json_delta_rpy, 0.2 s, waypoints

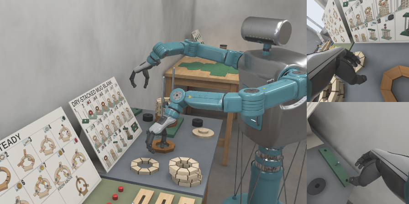R 656 -300 172, 0 0 -100, 91 -42 0, 41, tips 15 19 125, 21 75 125, 4 75 125. L 694 213 53, 0 -1 -100, -89 -46 1, 42, tips 15 -18 124, 21 -75 125, 4 -75 126. Base. Camera 1035 1387 652, -25 -92 -31, -97 25 4

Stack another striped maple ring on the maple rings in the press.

{"right": {"position": {"x": 0.0, "y": 0.0, "z": 0.1}, "thumb": {"thumb_x": 0.2, "thumb_y": 0.0, "thumb_z": 0.1}, "index": {"index_x": 0.0, "index_y": -0.3, "index_z": 0.0}, "middle": {"middle_x": 0.0, "middle_y": 0.1, "middle_z": 0.0}}, "left": {"position": {"x": 20.2, "y": 26.5, "z": -11.0}, "rotation": {"roll": 0.1, "pitch": -0.5, "yaw": 1.5}, "thumb": {"thumb_x": 0.1, "thumb_y": -0.3, "thumb_z": 0.2}, "index": {"index_x": 0.0, "index_y": -0.1, "index_z": 0.0}, "middle": {"middle_x": 0.1, "middle_y": 0.5, "middle_z": -0.1}}, "base": {"forward": -0.1, "left": 0.0, "turn_left": 0.0}}
